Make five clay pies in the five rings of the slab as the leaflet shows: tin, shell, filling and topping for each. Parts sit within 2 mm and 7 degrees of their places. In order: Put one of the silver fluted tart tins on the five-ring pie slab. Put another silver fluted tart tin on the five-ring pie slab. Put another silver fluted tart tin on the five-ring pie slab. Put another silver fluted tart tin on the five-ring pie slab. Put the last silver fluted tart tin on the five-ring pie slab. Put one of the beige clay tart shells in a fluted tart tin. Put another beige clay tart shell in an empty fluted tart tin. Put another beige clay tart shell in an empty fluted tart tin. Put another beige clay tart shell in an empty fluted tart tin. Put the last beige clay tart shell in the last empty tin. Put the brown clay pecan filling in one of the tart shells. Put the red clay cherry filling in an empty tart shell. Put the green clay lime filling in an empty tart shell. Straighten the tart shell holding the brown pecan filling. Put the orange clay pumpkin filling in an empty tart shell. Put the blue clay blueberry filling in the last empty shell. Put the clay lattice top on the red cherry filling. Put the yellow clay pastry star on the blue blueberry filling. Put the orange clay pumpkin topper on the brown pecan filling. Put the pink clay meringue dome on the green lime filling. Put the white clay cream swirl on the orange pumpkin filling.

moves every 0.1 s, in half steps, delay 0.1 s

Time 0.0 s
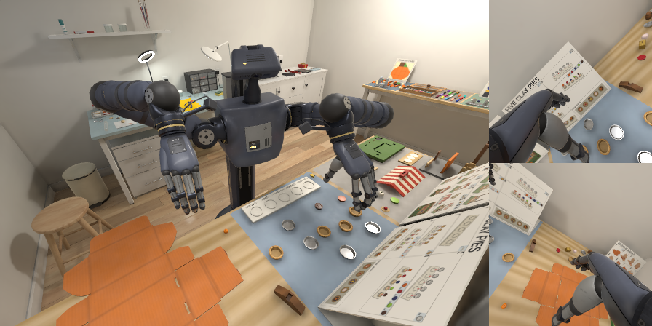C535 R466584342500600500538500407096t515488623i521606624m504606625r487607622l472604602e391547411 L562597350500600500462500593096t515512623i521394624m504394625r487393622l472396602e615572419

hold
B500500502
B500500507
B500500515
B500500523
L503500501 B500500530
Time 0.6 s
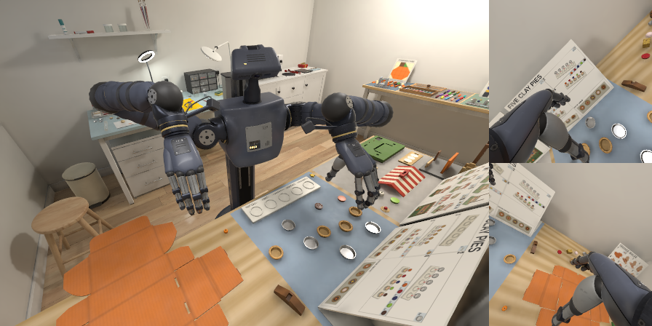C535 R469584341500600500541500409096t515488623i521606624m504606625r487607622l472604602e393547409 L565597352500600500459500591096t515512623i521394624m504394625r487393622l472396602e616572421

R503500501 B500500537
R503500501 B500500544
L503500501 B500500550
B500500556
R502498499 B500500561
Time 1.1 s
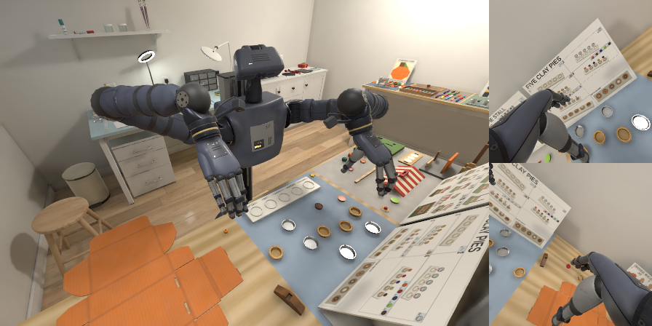C535 R491584338500600500554500416096t515488623i521606624m504606625r487607622l472604602e403547394 L584597363500600500446500584096t515512623i521394624m504394625r487393622l472396602e622573439

B500500566
B500500571
R501500502 L501500502 B500500575
B500500578
B500500581
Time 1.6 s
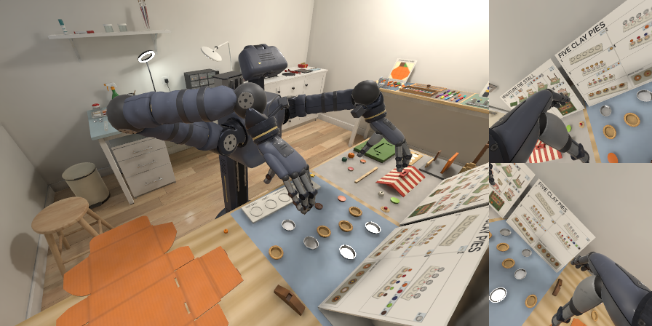C535 R526584339500600500574500433096t515488623i521606624m504606625r487607622l472604602e426547372 L609597388500600500426500567096t515512623i521394624m504394625r487393622l472396602e627573470

B500500584
B500500585
B500500586
R501500502 B500500586
B500500586
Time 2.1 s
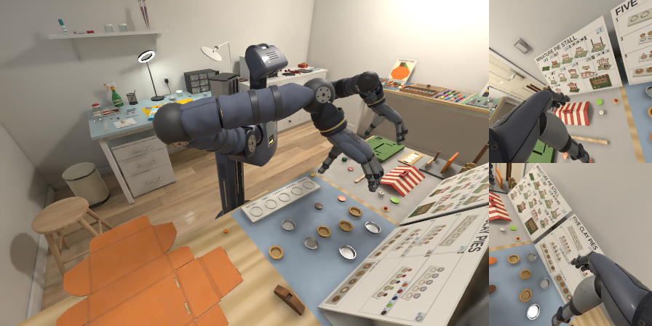C535 R570584355500600500592500462096t515488623i521606624m504606625r487607622l472604602e468547351 L631597429500600500408500538096t515512623i521394624m504394625r487393622l472396602e619573516

B500500584
B500500583
B500500580
B500500577
B500500573
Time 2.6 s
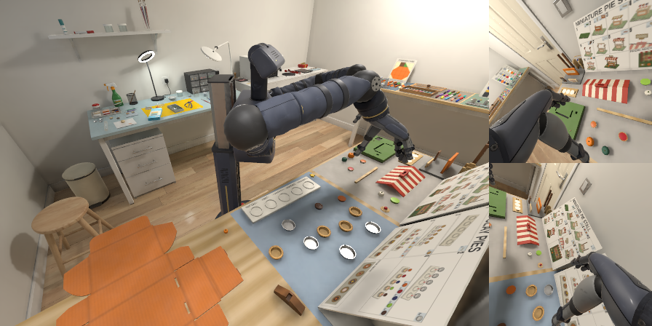C535 R599584378500600500599500488096t515488623i521606624m504606625r487607622l472604602e499547347 L638597466500600500401500512096t515512623i521394624m504394625r487393622l472396602e605573543

B500500569
R499498498 B500500564
B500500559
B500500553
L499498498 B500500547
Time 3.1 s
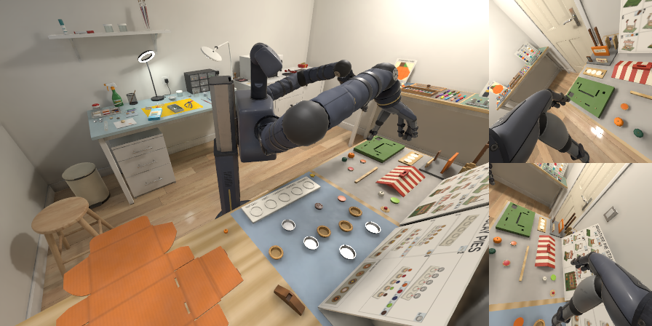C535 R619584404500600500599500512096t515488623i521606624m504606625r487607622l472604602e530547350 L636597499500600500401500488096t515512623i521394624m504394625r487393622l472396602e585573567

R497500499 B500500540
B500500534
L499500498 B500500526
B500500519
R499500498 B500500511
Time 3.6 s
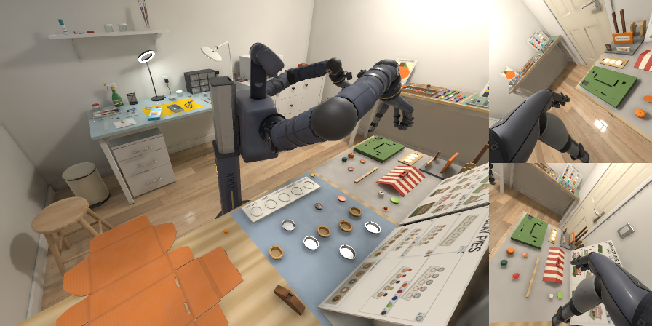C535 R626584420500600500597500525096t515488623i521606624m504606625r487607622l472604602e547547355 L631597516500600500403500475096t515512623i521394624m504394625r487393622l472396602e571573577

L501500497 B499500505
B492500501
R499500498 B480500499
B466500499
B454500499
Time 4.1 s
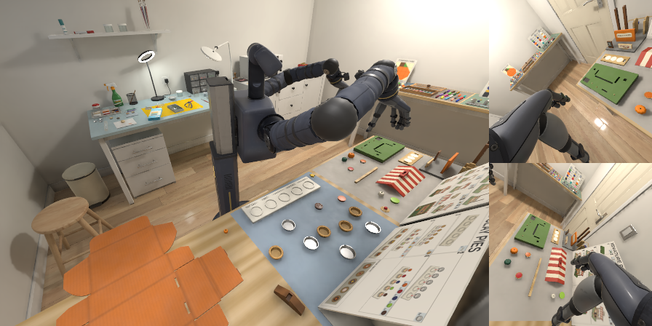C535 R623584420499600500596501526096t515488623i521606624m504606625r487607622l472604602e546547355 L626598516499600500404499474096t515512623i521394624m504394625r487393622l472396602e565573578

B445500499
B439500499
B436500500
B437500500
B442500500
